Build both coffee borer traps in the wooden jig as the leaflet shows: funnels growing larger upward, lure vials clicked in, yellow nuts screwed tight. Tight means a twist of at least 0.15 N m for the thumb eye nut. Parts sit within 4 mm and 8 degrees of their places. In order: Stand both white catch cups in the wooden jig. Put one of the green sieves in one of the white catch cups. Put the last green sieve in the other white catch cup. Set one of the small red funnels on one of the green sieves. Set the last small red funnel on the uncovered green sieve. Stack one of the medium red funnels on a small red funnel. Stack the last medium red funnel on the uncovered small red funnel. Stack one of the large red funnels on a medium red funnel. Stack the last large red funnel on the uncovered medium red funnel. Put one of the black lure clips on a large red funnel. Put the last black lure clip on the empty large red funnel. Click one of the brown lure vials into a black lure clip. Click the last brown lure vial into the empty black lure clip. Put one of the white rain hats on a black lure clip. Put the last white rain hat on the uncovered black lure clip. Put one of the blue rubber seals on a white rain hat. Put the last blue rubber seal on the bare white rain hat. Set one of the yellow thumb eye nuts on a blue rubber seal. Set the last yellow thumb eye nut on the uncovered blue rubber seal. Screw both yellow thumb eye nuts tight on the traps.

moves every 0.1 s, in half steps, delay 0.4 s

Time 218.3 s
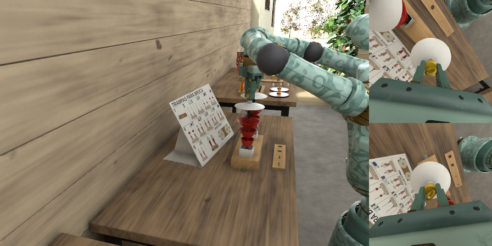C519 R581574587500600500574500433026e649538604 L569574543501600500510499400026e567527472

R502500499500504500511 L502498501500504500511
hold
hold
R500498500500492500500 L501500498502492501500
R501498498500452500500 L501500498502452501500
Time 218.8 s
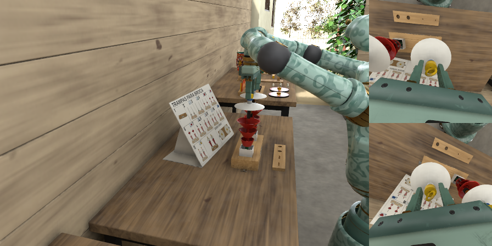C519 R581575587500600500529500404037e648541604 L569574543501600500457500410037e568526471

R501498498500408500500 L501498498500408500500
R502498501500384500500 L502498499500386500500
R502498501500380500500 L502500501500380500500
R502498499500380500500 L502500501500380500500
R501498498500380500500 L502500501501380498500
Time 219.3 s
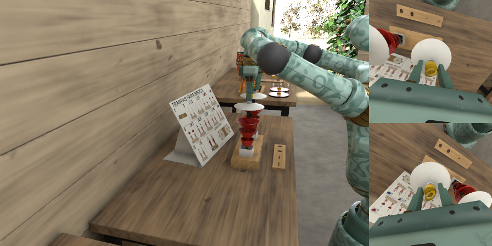C519 R581575587500600500559500419037e649539604 L568574543500600500489500401037e567527471

R500498500500380500500 L502498499502380501500
R500498500500380500500 L501498498502380501500
R502500501500380500500 L501500498500380500500
R502500501500382500500 L500500500501380498500
R502498501499382502500 L502500501500380500500
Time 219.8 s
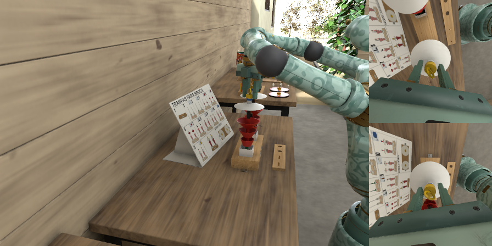C519 R581574587501600500599499515037e650535603 L569574543501600500582500443037e566529472

R501498498500380500500 L502498499500380500500
R501498498500380500500 L502498499502380501500
R501498498500380500500 L501500498502380501500
R502498501500380500500e501502504 L500500500500380500500
R502498501500380500500 L500498500500380500500
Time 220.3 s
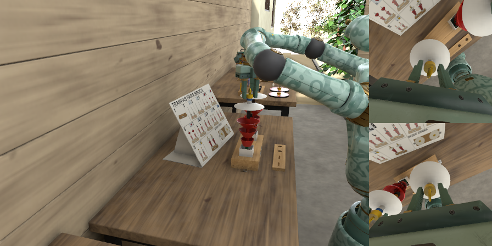C519 R581575587501600500533500594037e650532602 L569574543500600500588500547037e565532472

R502500501498380499500 L502498501500380500500
R501500498500380500500 L501500498501380498500
R501498498500380500500 L501500498501380498500
R500498500500380500500 L502500499500380500500
R502498501500382500500 L502500499500380500500
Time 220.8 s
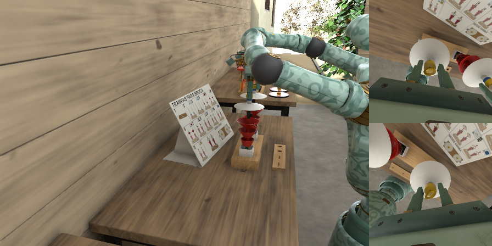C519 R581575587500600500432500573037e651531602 L569574543499600500500500600037e564535473

R502498501500382500500 L502500501500380500500e493524509
R500498500500380500500 L501500498500380500500
R501500498498388499486 L501500498500390500486
R502498499500428500500 L502498501500430500500
R502498499500472500500 L502498501500472500500
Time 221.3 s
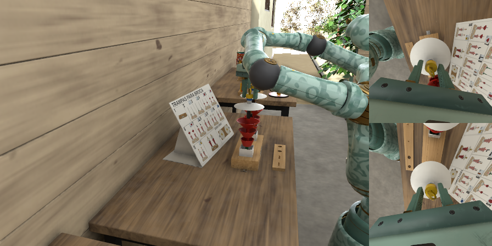C519 R581574587499600501403500474037e652529601 L569574543500600500411500546037e562540474

hold
L502498499
hold
hold
hold
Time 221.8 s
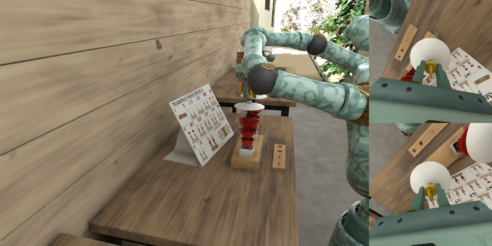C519 R581575587499600500431499428027e652529601 L568574543499600499400499494027e562542475

hold
hold
R502498499
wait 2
R502498499500548500500 L502498499500548500500
R502498499500598500500 L500498500500598500500
R502498499500620500500 L500498500500620500500
R502498501500620500500 L500498500500620500500
R502498501500620500500 L502498499499620502500
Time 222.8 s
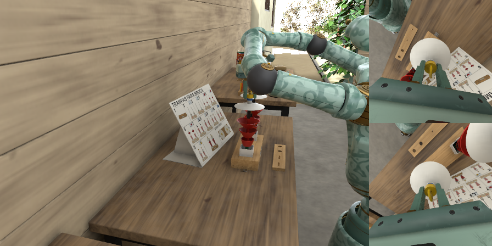C519 R581575587499600500422500437027e652529601 L569574543499600500400499507027e562542475

R502498501500620500500 L502498499499620502500
R502498499500620500500 L502498501499620502500
R502498499500622500500e493510502 L500498500500622500500
R502498499501620498500 L500498500500620500500
R502498499500620500500 L501498498502620501500
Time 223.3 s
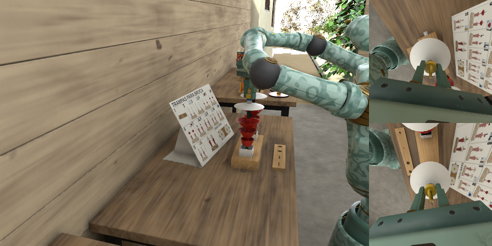C519 R581575587500600500408499539027e651530602 L569574543500600500459500591027e563537473

R502498499500620500500 L502498499501622502500
R502498499500620500500 L502498499501620502500
R502498501500622500500 L502498501500620500500
R502498501500620500500 L500498500500620500500
R502498499500620500500e497512503 L502498501500622500500
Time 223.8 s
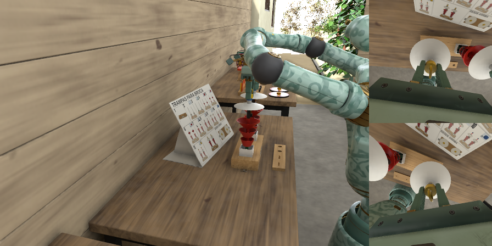C519 R581575587500600500492500600027e651532602 L569574543500600500562500578027e565533472

R502498499501620498500 L502498499499620502500
R502498499501620498500 L502498499499620502500
R502498499501620498500 L501498498500620500500
R502498499501620498500 L500498500500620500500
R502498499500622500500 L500498500499620502500
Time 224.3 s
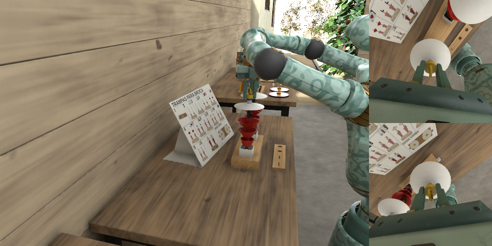C519 R581575587500600500585500553027e650534603 L569575543501600500598500481027e566530472

R502498499500620500500e495520505 L502498501499620502500
R502498501501620498500 L502498499499620502500
R502498501501620498500 L502498501499622502500
R502498499500612500500 L501498498500614500500
R502498499500572500500 L502498499500572500500
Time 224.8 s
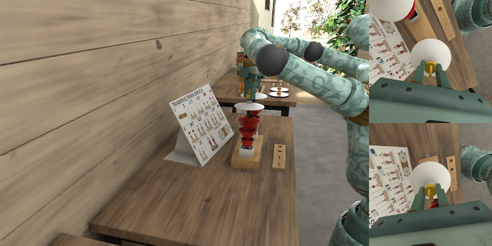C519 R581575587499600499586500449027e649538604 L569575543501600500529499404027e567527472

R502498499500528500515 L502498499500528500514
R501498498500504500510 L502498501500504500510
R502498499500500500500
hold
R500500500500492500500 L501498498500492500500
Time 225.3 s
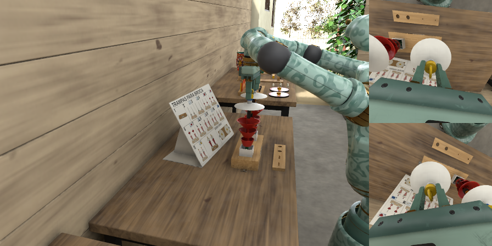C519 R581575587500600500527500404027e649540604 L569575543500600499455500411027e568526471

R500498500500452500500 L501498498500452500500
R502498499500408500500 L501498498500408500500
R502498499500384500500 L502500499500384500500
R502498501500378500500 L502500501502380501500
R500498500500380500500 L502500501502380501500
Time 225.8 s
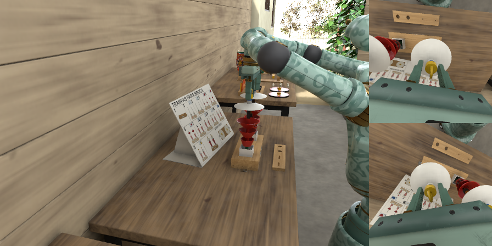C519 R581575587500600499540500408037e649540604 L569574543500600499468500405037e568526471

R500498500500380500500 L501498498502380499500
R501500498500380500500 L501498498501378498500
R502498499500380500500 L500500500500380500500
R502498499500380500500 L502500501500380500500
R502498501499380502500 L502498499500380500500
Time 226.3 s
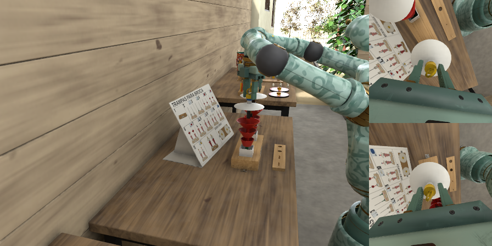C519 R581575587501600500600499491037e650536603 L569574543501600500567500426037e567528471

R501498498499380502500 L501498498502380501500
R500498500500380500500 L502500501502380501500
R500498500500378500500e499496498 L502500501500378500500
R502498501500380500500 L501500498501380498500
R502500501500380500500 L501498498500380500500
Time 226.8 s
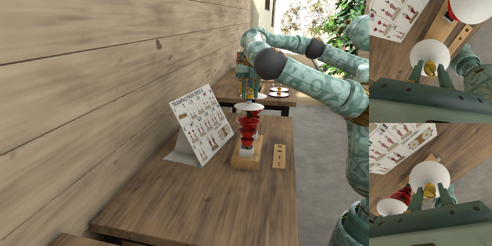C519 R582575587500600500554500584037e651533603 L569574543500600500597500525037e565531472

R501498498500380500500 L502498499500380500500
R501498498500380500500 L502498501500380500500
R502498501500380500500 L500500500500380500500
R502500501500380500500 L502500499500380500500
R501498498498380499500 L502500499500380500500
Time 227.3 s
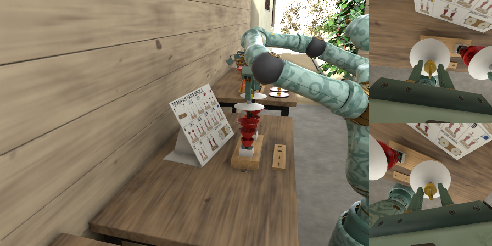C519 R581575587500600501450500587037e651531602 L569574543500600500522500597037e564534472

R501498498500380500500 L502500499500378500500
R500498500500380500500 L500498500500380500500
R502500501500380500500 L502498501500380500500
R502498499500388500486 L502500499502388501486e493526509
R502498499500428500500 L502500499500428500500
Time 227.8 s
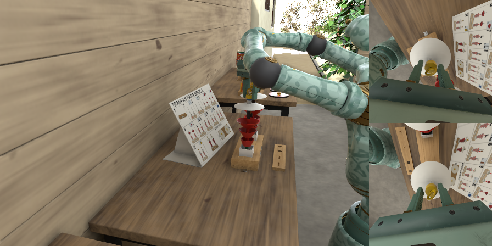C519 R581575587500600500400500496037e652529601 L569575543499600500424500565037e563538474

R501498498500472500500 L501500498501472498500
hold
hold
hold
R502498501500548500500 L502498501500548500500
